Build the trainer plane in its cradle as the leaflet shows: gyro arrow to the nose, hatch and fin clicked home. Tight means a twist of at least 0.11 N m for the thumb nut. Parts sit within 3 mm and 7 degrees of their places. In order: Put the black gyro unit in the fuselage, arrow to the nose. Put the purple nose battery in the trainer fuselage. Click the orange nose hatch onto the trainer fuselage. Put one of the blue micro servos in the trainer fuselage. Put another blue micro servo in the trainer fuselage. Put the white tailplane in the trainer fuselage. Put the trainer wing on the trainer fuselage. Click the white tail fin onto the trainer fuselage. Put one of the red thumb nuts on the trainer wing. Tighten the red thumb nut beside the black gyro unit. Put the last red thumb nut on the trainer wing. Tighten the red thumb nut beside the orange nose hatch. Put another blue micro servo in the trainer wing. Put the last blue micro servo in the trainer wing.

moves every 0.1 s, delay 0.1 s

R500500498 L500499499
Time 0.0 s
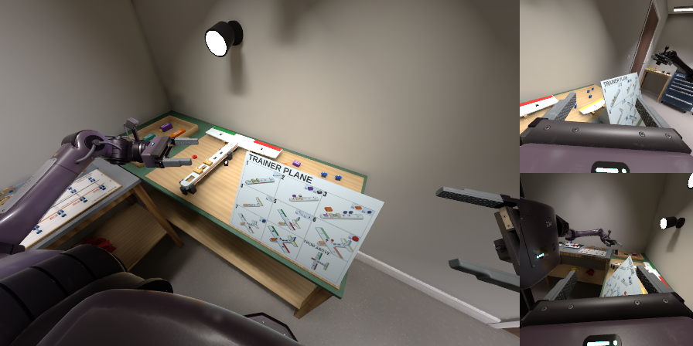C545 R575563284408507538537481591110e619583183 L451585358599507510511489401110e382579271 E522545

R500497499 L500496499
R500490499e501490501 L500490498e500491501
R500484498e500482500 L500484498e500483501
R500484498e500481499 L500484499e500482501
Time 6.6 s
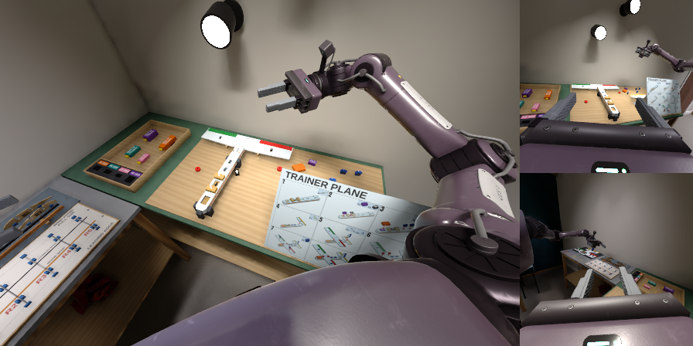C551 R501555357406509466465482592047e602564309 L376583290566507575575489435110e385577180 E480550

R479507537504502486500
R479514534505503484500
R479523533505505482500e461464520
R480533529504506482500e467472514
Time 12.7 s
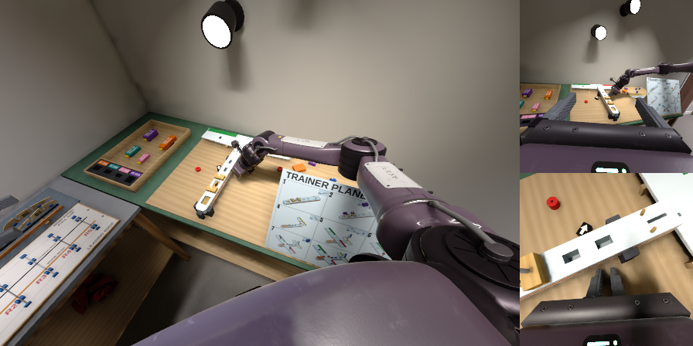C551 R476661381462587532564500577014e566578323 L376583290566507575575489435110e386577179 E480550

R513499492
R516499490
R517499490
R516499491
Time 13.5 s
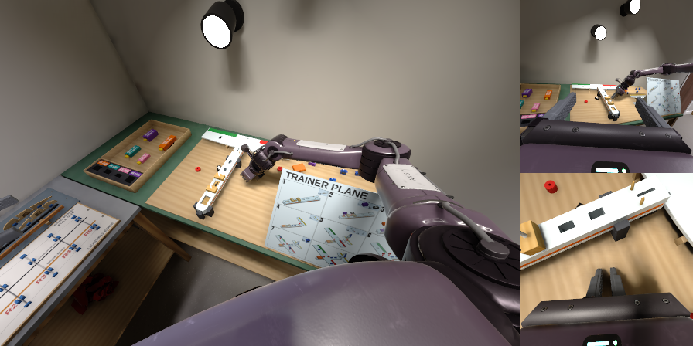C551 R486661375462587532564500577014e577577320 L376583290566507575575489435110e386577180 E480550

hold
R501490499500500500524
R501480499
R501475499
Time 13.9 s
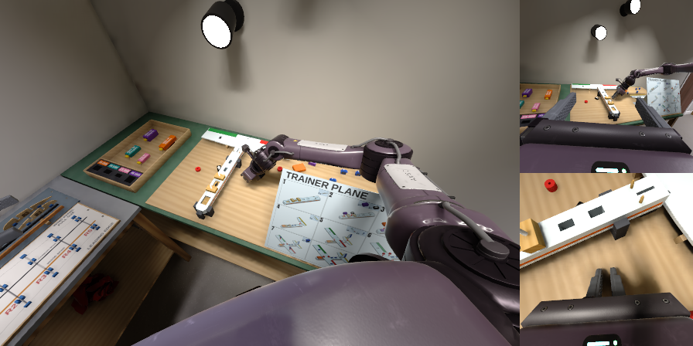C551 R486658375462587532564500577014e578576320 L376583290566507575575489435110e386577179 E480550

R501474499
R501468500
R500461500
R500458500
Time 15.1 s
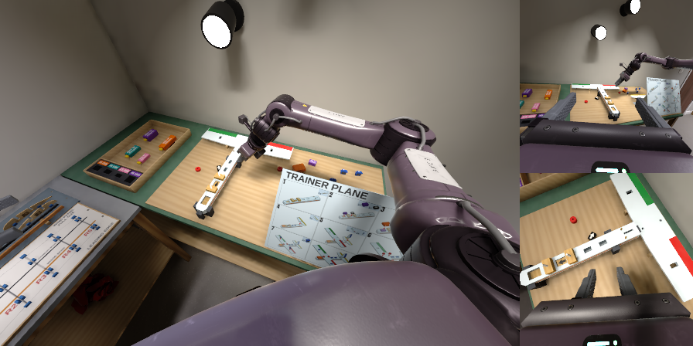C551 R486629375462587532564500577038e581565322 L376583290566507575575489435110e386577179 E480550

hold
B503503505
B511511519
B521521537
R495501500500500500500 B528528549
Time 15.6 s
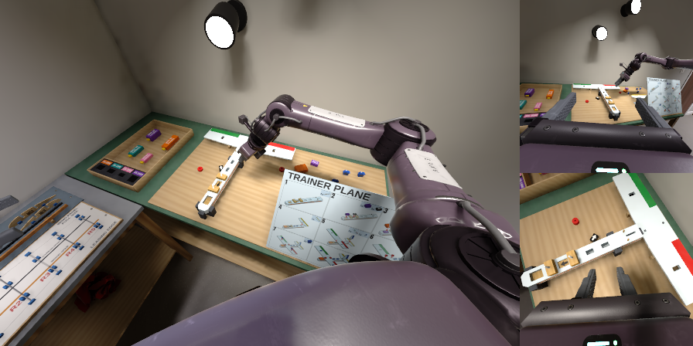C550 R485628375461586532564500577038e574565325 L376582291566507575575490435110e382577179 E480550

B528528549
R498499499 B522523538
B511512520
hold
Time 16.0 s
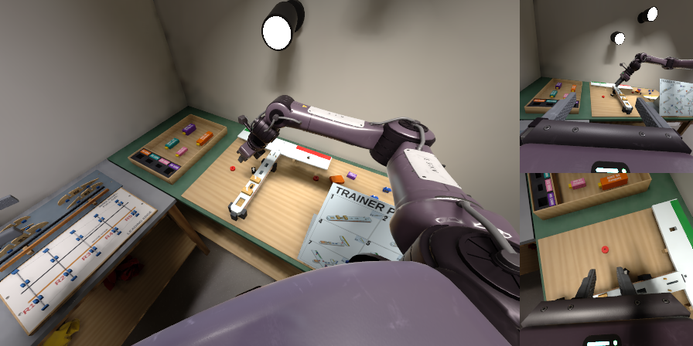C551 R487629374462587532564500577038e584565321 L377585290566507575575488435110e389577177 E480550

hold
hold
hold
hold
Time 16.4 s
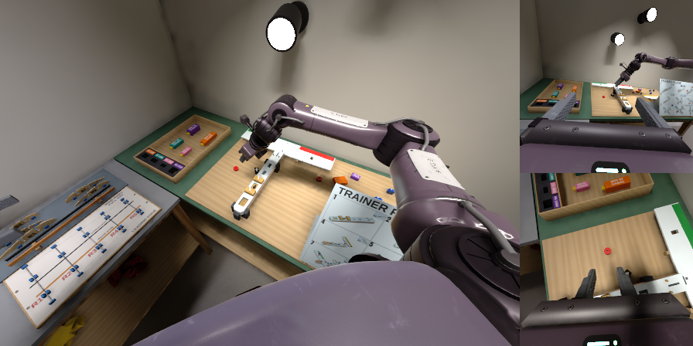C550 R486628375461586532564500577038e579565323 L376582290566507575575490435110e384577180 E480550

hold
hold
hold
hold
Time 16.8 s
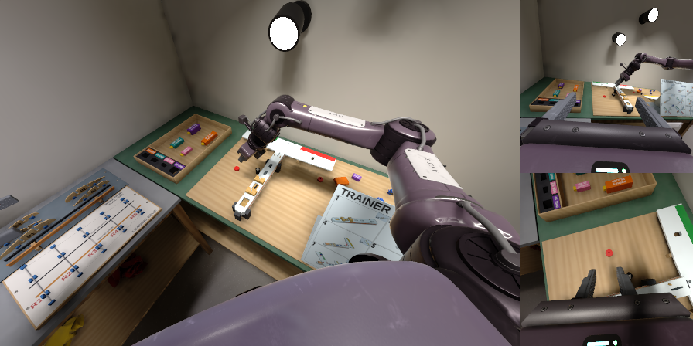C551 R486629375462587532564500577038e582565322 L377584290566507575575489435110e387577179 E480550

R501488498498503498491
R498480496496506496500
R490486488495509494500
R485502481493512493500e464492511
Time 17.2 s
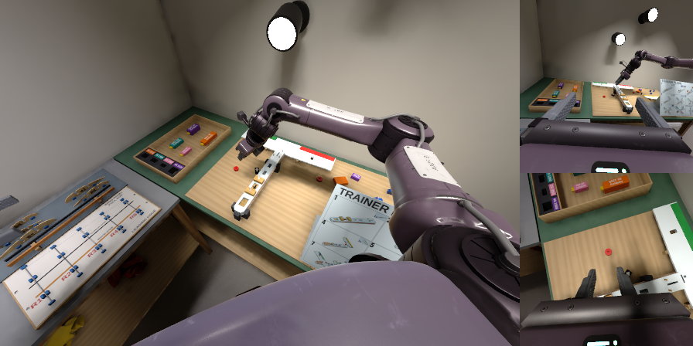C551 R485623373467589531569500572038e575562324 L376583290566507575575489435110e386577179 E480550

R489520485492514492500e462492510
R497533493492514493500e468497506
R507538502492514494500e475502503
R513536509492514495500e476505502
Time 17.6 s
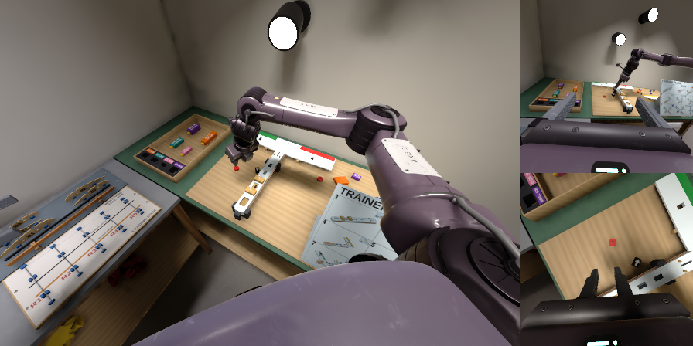C551 R482634369483595525582500557029e562561328 L377584290566507575575489435110e387577180 E480550

R517530513492514496500
R519524515492514496500
R522521517492514497500
R523518518492515497500
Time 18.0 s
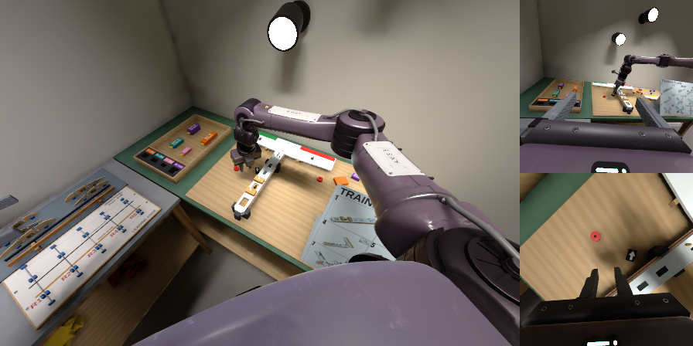C551 R488647375494599515593500537029e554564327 L377583290566507575575489435110e386577179 E480550

R523514519492515498500
R521510518492514498500
R517507513494512498500
R511503508496508499500
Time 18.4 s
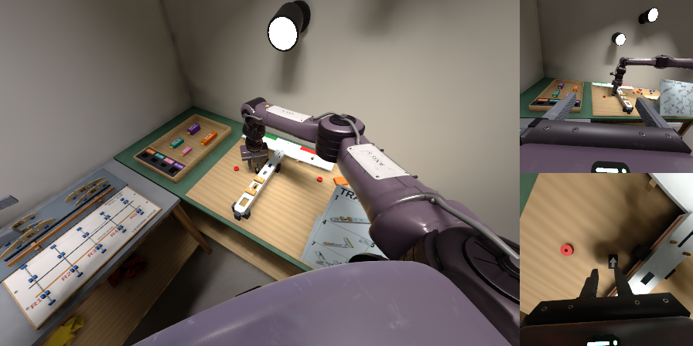C551 R497653382499600504598500518029e545565327 L376583290566507575575489435110e386577179 E480550

R507501503498504500500
R504499500
Re498496499
hold
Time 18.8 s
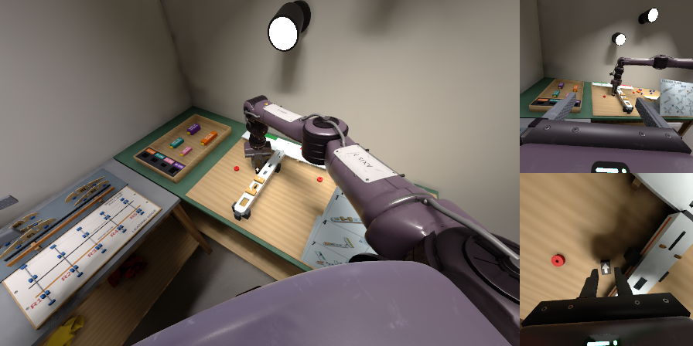C551 R500654385500600500599500511029e540565326 L377583290566507575575489435110e386577179 E480550

hold
hold
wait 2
R502500497
hold
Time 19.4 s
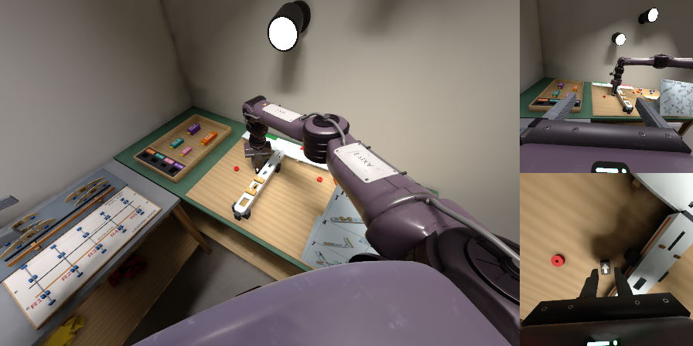C551 R500654385500600500599500511029e540565326 L377583290566507575575489435110e386577179 E480550

hold
hold
R501508497
R500516496500501500500
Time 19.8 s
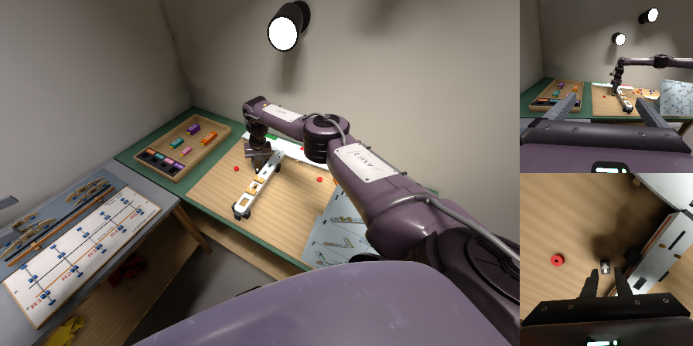C551 R499655385500600500599500511029e539565326 L377583290566507575575489435110e386577179 E480550

R500516497
R501511498
R502506498
hold
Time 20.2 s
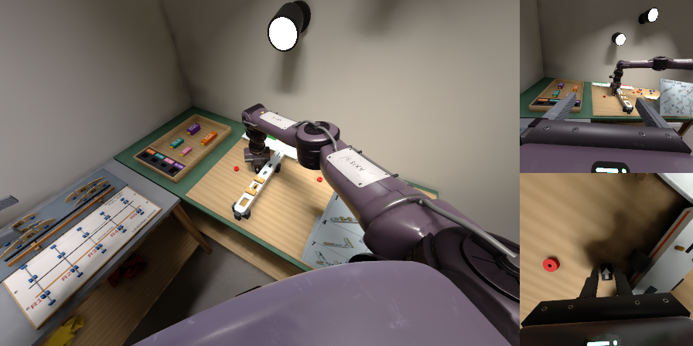C551 R499661384500600500600500510029e536568324 L377583290566507575575489435110e386577179 E480550

R502499498
hold
hold
R502499497500500500481
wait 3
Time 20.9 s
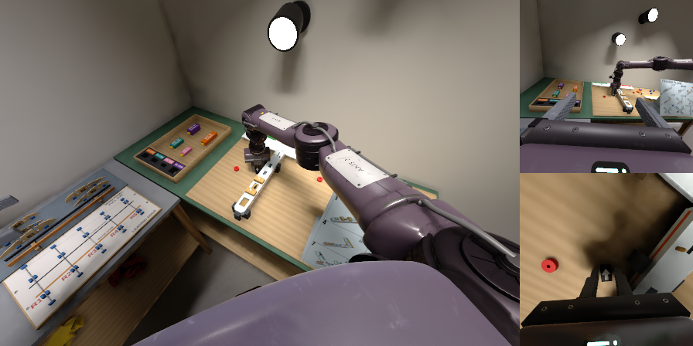C551 R499661384500600500599500510029e535569324 L377583290566507575575489435110e386577179 E480550

hold
hold
R502496498
R502490498
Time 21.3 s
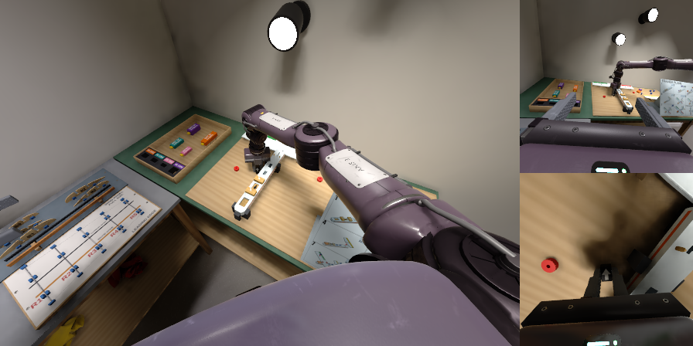C551 R499661384500600500599500510019e535568324 L377583290566507575575489435110e386577179 E480550

R500488497501496500500
R498490498502491501500
R493491498502484501500
R489489498503478501500
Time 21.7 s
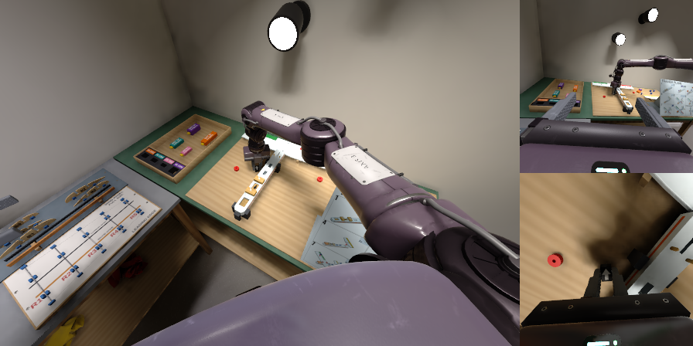C551 R498657385500600502598500519019e539566326 L377583290566507575575489435110e386577179 E480550

R486486497503475501500
R487485496503474502500
R487484495503474502500
R488484493502474502500
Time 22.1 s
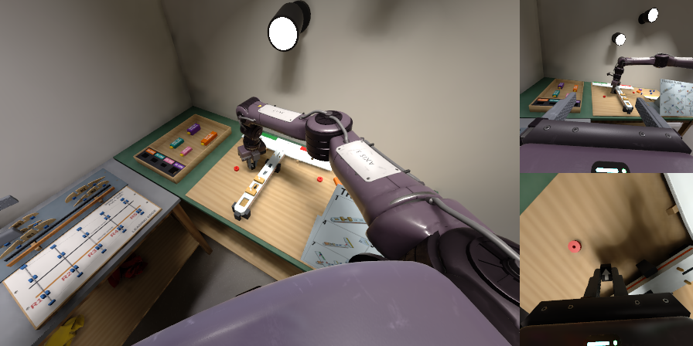C551 R492651384496600506583500555019e543561327 L377583290566507575575489435110e386577179 E480550

R489484492502474502500
R489484490501474502500
R491484488501473502500
R494484487501473501500
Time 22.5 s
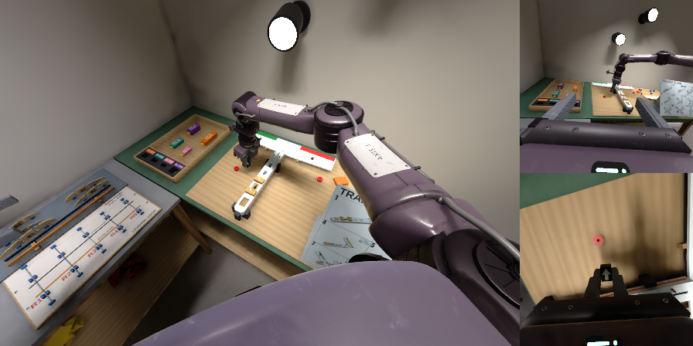C551 R486644380491599506555500584019e546556328 L377583290566507575575489435110e386577179 E480550

R496485485500474501500
R499487483499474501500
R502488481499474500500
R505490480500474500500
